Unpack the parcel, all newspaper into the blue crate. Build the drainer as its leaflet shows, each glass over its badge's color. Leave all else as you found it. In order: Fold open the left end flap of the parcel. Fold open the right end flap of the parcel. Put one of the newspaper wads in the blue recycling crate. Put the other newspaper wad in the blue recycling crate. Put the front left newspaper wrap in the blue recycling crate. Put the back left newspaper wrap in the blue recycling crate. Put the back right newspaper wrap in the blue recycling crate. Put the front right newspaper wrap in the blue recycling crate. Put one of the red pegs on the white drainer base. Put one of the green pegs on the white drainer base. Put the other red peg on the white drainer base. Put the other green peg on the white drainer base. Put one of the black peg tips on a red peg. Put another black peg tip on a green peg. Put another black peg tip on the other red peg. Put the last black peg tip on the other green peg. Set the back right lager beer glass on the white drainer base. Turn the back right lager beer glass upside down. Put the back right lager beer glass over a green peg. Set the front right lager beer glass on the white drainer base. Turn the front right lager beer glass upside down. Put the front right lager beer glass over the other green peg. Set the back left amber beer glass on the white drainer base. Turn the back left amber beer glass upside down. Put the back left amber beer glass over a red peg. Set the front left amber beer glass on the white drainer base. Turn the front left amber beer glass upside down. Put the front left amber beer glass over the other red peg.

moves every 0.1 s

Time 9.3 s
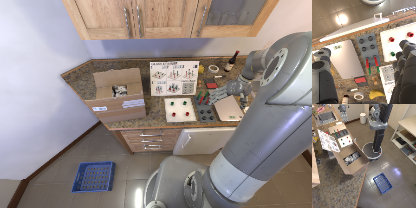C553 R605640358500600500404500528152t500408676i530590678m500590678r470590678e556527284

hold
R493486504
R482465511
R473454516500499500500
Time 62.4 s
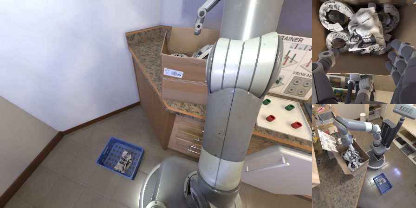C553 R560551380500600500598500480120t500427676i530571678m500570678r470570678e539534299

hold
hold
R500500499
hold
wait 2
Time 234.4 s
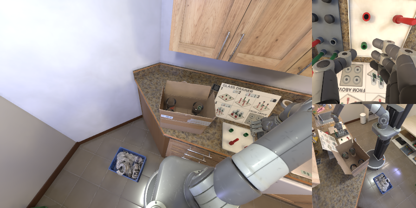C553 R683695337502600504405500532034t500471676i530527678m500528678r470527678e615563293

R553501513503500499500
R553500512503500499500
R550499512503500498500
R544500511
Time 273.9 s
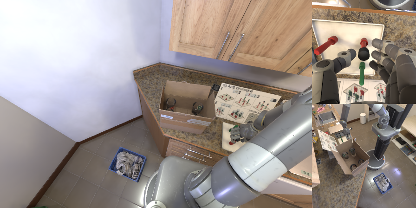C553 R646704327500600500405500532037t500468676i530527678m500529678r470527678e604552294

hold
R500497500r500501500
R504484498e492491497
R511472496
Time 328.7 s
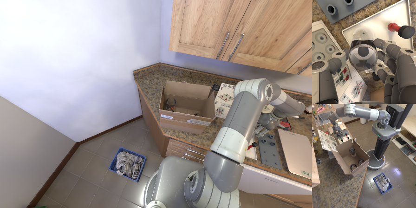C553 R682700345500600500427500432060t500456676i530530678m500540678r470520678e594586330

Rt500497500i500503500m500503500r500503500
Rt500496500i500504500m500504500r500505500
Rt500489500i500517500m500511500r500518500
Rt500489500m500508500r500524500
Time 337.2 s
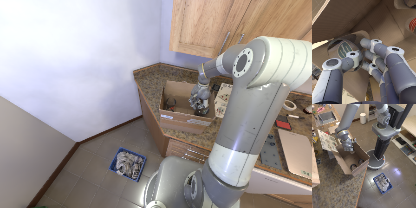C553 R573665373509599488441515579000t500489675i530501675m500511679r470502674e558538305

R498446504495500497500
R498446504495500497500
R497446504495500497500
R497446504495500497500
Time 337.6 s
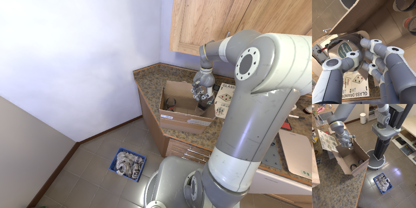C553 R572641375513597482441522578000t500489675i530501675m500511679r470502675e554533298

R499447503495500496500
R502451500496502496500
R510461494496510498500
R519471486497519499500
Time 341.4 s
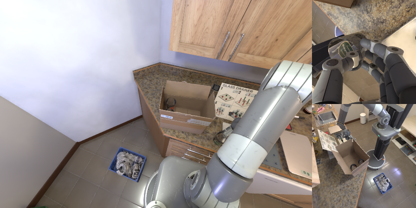C553 R625700332473596488588529537000t500488676i530501676m500511679r470502674e590556312

Rt500497500i500504500m500503500r500504500
Rt500496500i500505500m500504500r500505501
Rt500488500i500514500m500510499r500515502
Rt500484500i500523501m500511498r500518502
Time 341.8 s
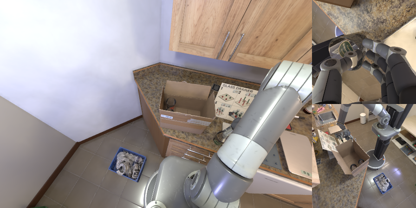C553 R625700332473596488588529537010t500483676i530507676m500516679r470509675e590556312

Rt500487500i500518501m500513499r500518502
Ri500514502m500508500r500512502
hold
Rr500503501
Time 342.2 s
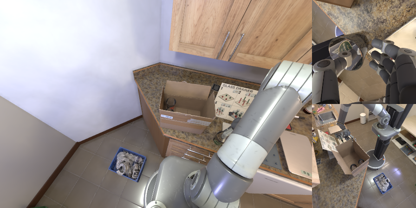C553 R625700332473596488588529537034t500471676i530526678m500528678r470526678e590556312

R499497500501500499500
R495484498505500490500r500501500e471477495
R492470497508500481500t500499500i500501500r500501500e449458484
R487469495511501482500t500491500i500509500m500509500r500510500
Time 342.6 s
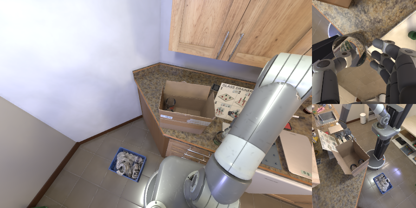C553 R623694331487599495591514539035t500470676i530528678m500528678r470528678e579546308

R486478493514501490500t500483500i500517500m500517500r500518500
R488490492515500499500t500476499i500522500m500522500r500522500
R489498491515500505500t500472500i500526500m500526500r500525500e514488468
R490505493516500507500t500475500i500524500m500524500r500523500e523498477
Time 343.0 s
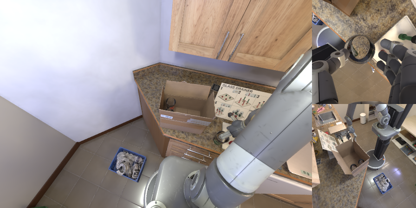C553 R617688329493598517592500539077t500449676i530549678m500550678r470550678e577536292

R493511495516500507500m500516500e532506483
R498516496516500507500e538512487
R501518497517500507500e540518490
R501519497518500508500e546524490
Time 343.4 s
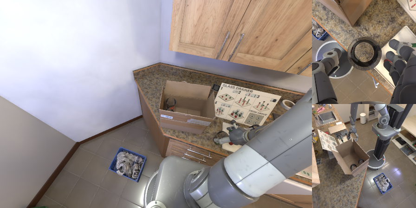C553 R616694327483591539592500539109t500433676i530565678m500565678r470565678e592540287

R500521497520500509500e553532488
R502522497521501509500e557539484
R504522497522501509500
R503519497524500509500
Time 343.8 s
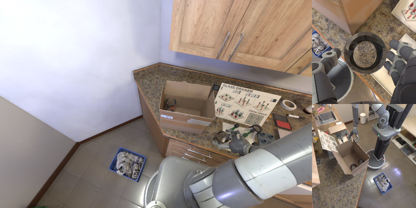C553 R616703326472572563592501539109t500432676i530566678m500565678r470565678e615556280

R501518497525500510500t500504500i500499500m500499500r500499500
R502517498524501510500t500507500i500490500m500491500r500491500
R502517499524501510500i500489500m500489500r500489500
R501517499524501510500t500503500i500495500m500496500r500496500e532573462
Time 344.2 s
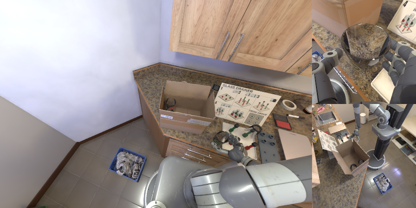C553 R616710326464542584592500540098t500437676i530558678m500559678r470559678e636583263

R500518498523501510500i500496500m500496500r500496500e524575465
R500518499522501509500t500501500e516575467
R500518500521501509500t500502500i500497500m500497500r500497500
R500513500515500506500t500505500i500495500m500495500r500495500
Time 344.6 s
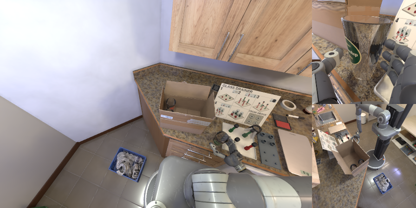C553 R616717326461507592592500539094t500438676i530555678m500555678r470555678e643615250

R500506499507500503500t500506500i500495500
R500501500i500495500m500495500r500495500
Rt500504500i500495500m500495500r500495500
Rt500503500i500495500m500495500r500495500
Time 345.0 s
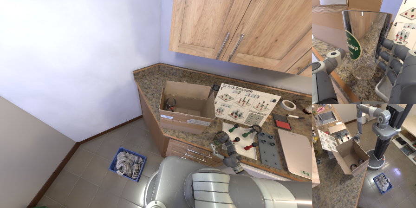C553 R616719326461500592592500539083t500443676i530550678m500550678r470550678e644621247

Rt500504500i500495500m500495500r500495500
Rt500505500i500500499m500495500r500495500
R499500500i500501500m500495500r500495500
Rt500505500m500495500r500495500
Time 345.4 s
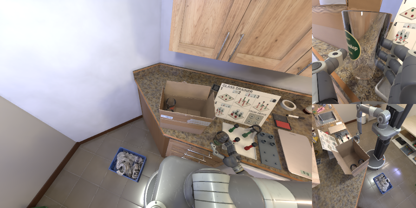C553 R616719326461500592592500539074t500448676i530548678m500545678r470544678e644621247

Rt500505500m500500499r500495500
Rt500505500m500501500r500495500
Rt500505500m500501500r500495500
Rt500505500r500500499
Rt500501500r500499500
Rt500506499i500497500m500497500r500496499
Rt500511498i500494499m500494499r500492499
Rt500515497i500492499m500492499r500490498
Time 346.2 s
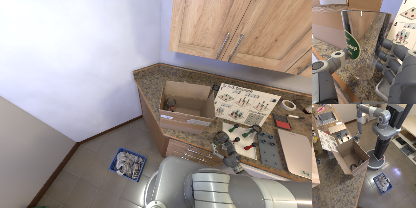C553 R616719326461500592592500539065t500455676i530547678m500543678r470540678e644621247

hold
Rt500515497i500493499m500491499r500489498
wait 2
R500486499495500513500
R500473499489500527500
R500475501485500536500
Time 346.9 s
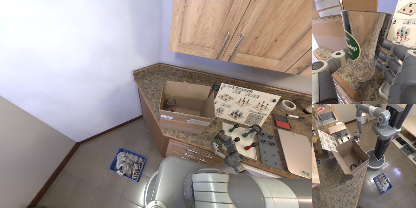C553 R616713326461500592590521538064t500455676i530546678m500543678r470540678e643615250

R499483501483500541500
R500489501483500544500
R500491500483500544500e496493533
R499493500482500544500e495496534
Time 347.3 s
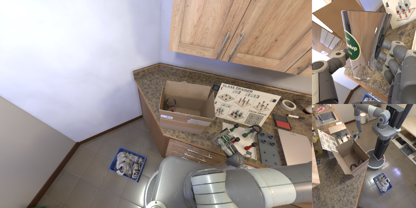C553 R616707326461500592555580523064t500455676i530546678m500543678r470540678e642608264

R499495501482500544500
R500496501483500544500
R500498500483500544500
R499499500482500544500
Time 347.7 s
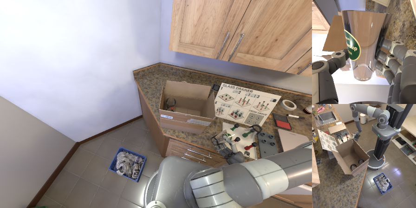C553 R616705326461500592491599496064t500455675i530546678m500543678r470540678e640608277

R499499500482500544500
R499500501482501544500
R500501500482501544500
R500502500483500544500e490511527
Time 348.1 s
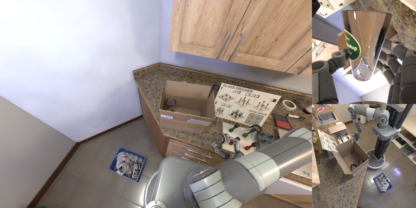C553 R616705326462500593431566471064t500455675i530546678m500543678r470540678e636610289

R499504501483500542500
R499506501485500538500e496509510
R500507500488500531500e503508494
R500510499493500519500e503510494
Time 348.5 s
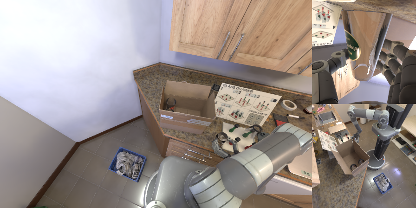C553 R616708326461500592408509462064t500455675i530546678m500543678r470540678e634615294

R500511499496501508500e502512499
R499507501
R500502500500500500500
R500500499
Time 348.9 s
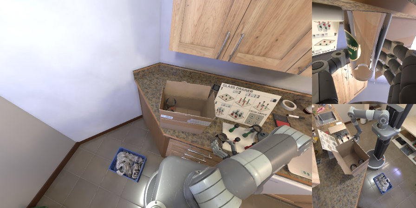C553 R616712326462500592408501462064t500455675i530546678m500543678r470540678e634618294

R500499500500500500500
Rt500511498i500495500m500494499r500492499
Rt500504500i500498500m500498500r500497500
Rt500499500i500501500m500501500r500501500
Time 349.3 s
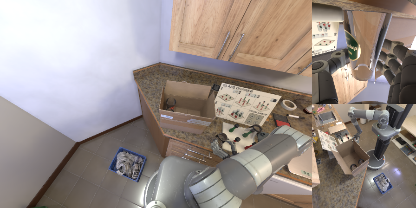C553 R616711326462500592408501462065t500455676i530546678m500543678r470540678e634618294

Rt500498500i500502500m500502500r500502500
Rt500497500i500504500m500504500r500504500
Rt500496500i500505500m500505500r500504500
Rt500489500i500510500m500511500r500514500
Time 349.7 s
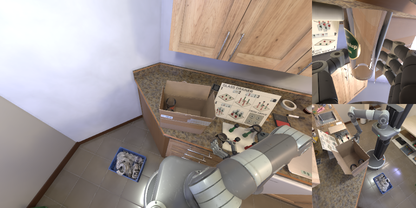C553 R616711326462500593407501462071t500452676i530550678m500547678r470543678e634618294

Ri500507500m500509500r500512500
Ri500503500
Rt500497500
R500499500498500499500
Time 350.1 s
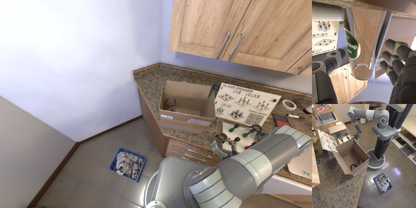C553 R616711326462500592408501462089t500443676i530556678m500555678r470555678e634618294

R500493500486500495500e486469524
R499486501474500490500e469440544
R498483502469499487500e453430552
R498484502468499487500e442431548
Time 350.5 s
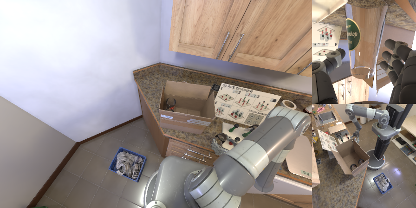C553 R616708326464534587408501461089t500443676i530555678m500555678r470555678e622597309

R500486503469500487500e435434540
R500488503470500488500e431440531
R498490503471500488500e428446522
R498492504472500488500e427452515
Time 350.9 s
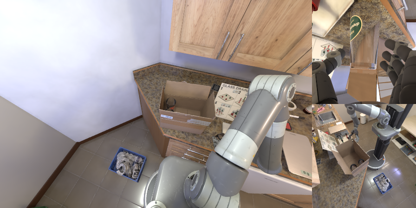C553 R616703326474574562408500461089t500443676i530555678m500555678r470555678e594571323

R498493504472500488500t500505500i500495500m500495500r500495500e429458507
R498495504472500489500e434466503
R499497504472501489500t500505500i500495500m500495500r500495500e441476502
R500498505474500489500t500503500i500498500m500499500r500499500e444490507
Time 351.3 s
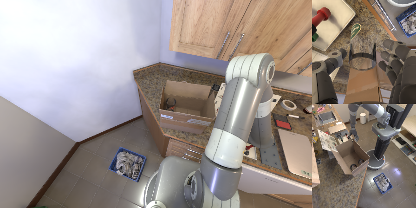C553 R615702327488595527408499461081t500447676i530551678m500551678r470551678e567556324

R499499506476500489500t500507500i500496500m500497500r500497500e442508517
R499501505480500491500t500505500i500495500m500495500r500495500e447518520
R500500504489499494500t500505500i500495500e469514512
R501500501496499498500t500505500i500495500m500495500r500495500e489505504
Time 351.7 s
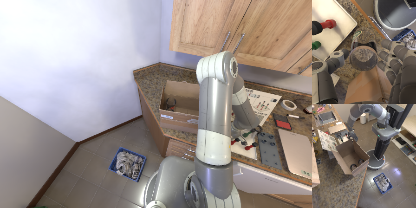C553 R616701328500600501408501461072t500452676i530547678m500547678r470547678e548560329

Rt500505500i500495500m500495500r500495500
Rt500505500i500495500m500495500r500495500
Rt500505500i500495500m500495500r500495500
Rt500505500i500495500m500495500r500495500
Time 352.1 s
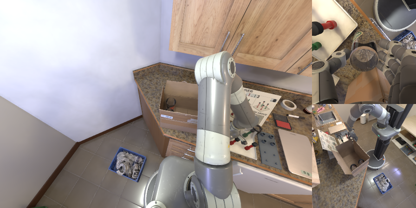C553 R616701328500600500408500461062t500456676i530541678m500542678r470541678e547561330

Rt500499500i500495500m500495500r500495500
Rt500499500i500495500m500500499r500495500
Ri500495500r500495500
Ri500495500r500495500
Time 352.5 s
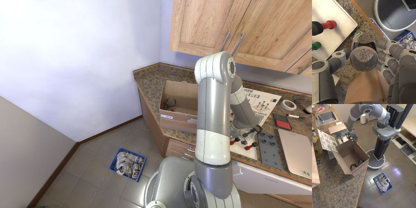C553 R616701328500600500408500461062t500456676i530536678m500542678r470536678e547561330

Ri500495500r500494500
Ri500495500m500500501r500494500
Ri500495500r500494500
Ri500495500r500494500
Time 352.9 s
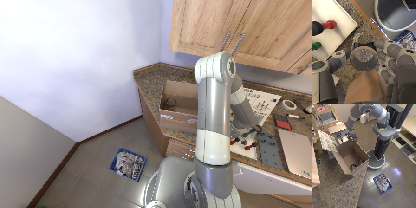C553 R616701328500600500408500461063t500456676i530529678m500542678r470529678e547561330

Ri500495500r500499500
Ri500495500
Rt500504500i500499500m500498500r500497499
Rt500510498i500497499m500495499r500493498
Rt500516497i500494498m500492499r500491498
Ri500493498
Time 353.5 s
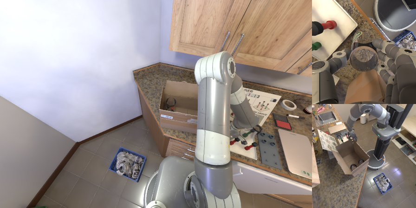C553 R616701328500600500408500461059t500458676i530527678m500540678r470527678e547561330

Rt500515497i500492498m500492499r500491498
Rt500515497
Rm500492499
hold
R500492500
R500471500
R500452499
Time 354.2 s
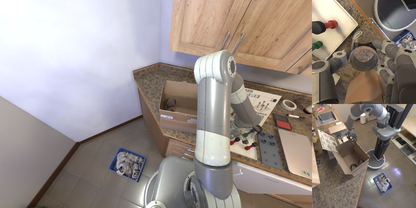C553 R615696328500600500408500461059t500458676i530527678m500540678r470526678e545557327

R499444499
R500446500
R503450503
R510458507499499500500
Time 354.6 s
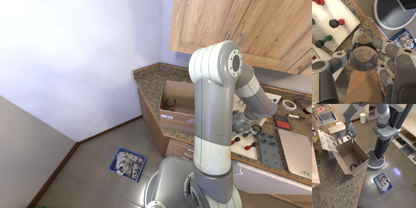C553 R616673328501600501408501461059t500458676i530526678m500540678r470526678e536545315

R523473514499495500500
R535486521500491500500
R542495527500489501500
R544498528500489500500
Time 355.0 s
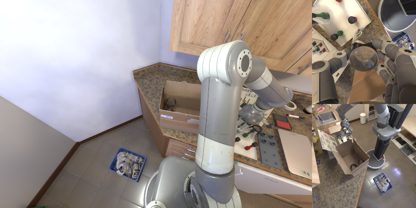C553 R629665337500600500413500450059t500458676i530526678m500540678r470526678e545547318

R545499528500489499500
R544499528501489500500
R544500528501489500500
R538504524501491499500
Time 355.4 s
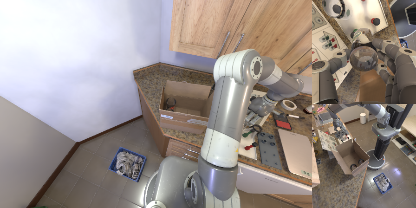C553 R649665349499600499423499436059t500458676i530526678m500540678r470526678e562557326

R524515515501494499500
R511526508
R504533503
R501536501
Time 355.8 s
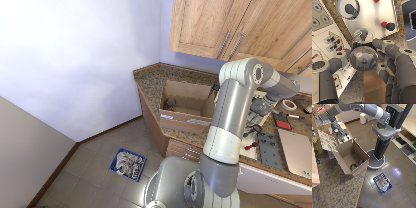C553 R656676354499600499427499432059t500458676i530526678m500540678r470526678e570566330

R499538500501500499500
R499536500
R499533500
R499528499
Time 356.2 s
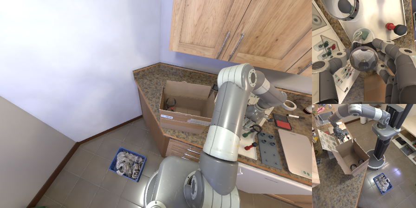C553 R656693354500600500427500432059t500458676i530526678m500540678r470526678e573574334

R499522499
R500514500
R499506500
hold
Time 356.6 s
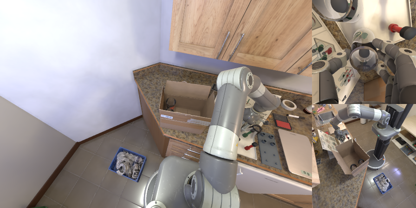C553 R656700354500600500427500432059t500458676i530526678m500540678r470526678e574578336

hold
R500501500t500513498i500493498m500493499r500493499
Rt500505499i500497499m500497499r500497499
Rt500499500i500501500m500501500r500501500
Rt500498500i500502500m500502500r500502500
Rt500497500i500503500m500503500r500503500
Rt500496500i500504500m500504500r500505500
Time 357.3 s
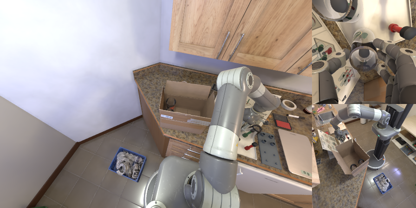C553 R656700354500600500427500432064t500455676i530529678m500542678r470528678e574578336

Rt500489500i500518500m500510500r500514500
Ri500521500m500508500r500521500
Rt500495500i500516500m500504500r500516500
Rt500501500
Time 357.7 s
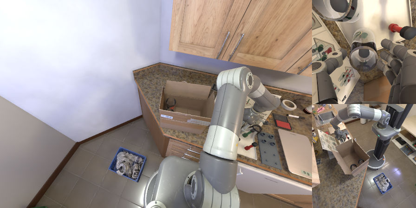C553 R656700354500600500427500432080t500447676i530548678m500550678r470547678e574578336

R500498500m500499500
R500481500
R500460500
R499448500501497499500
